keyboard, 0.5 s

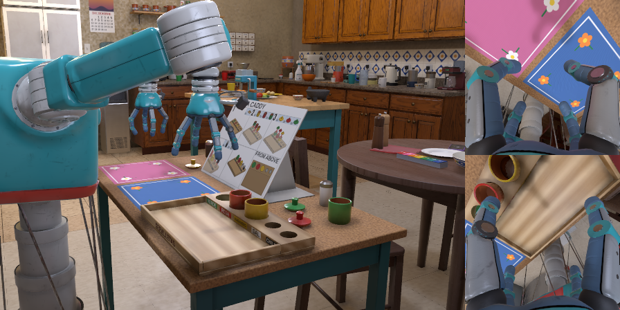R -59 197 968, 0 100 2, -91 1 -42, 126, tips 0 -73 123, 72 0 123, 0 72 123, -72 0 123. L -274 231 1418, -1 100 0, 91 1 41, 75, tips 0 44 123, 44 0 123, 0 -44 123, -44 0 123. Base. Camera 1183, 0 21 98, 100 -1 0

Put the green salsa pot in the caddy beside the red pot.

B 3 -10 12.5
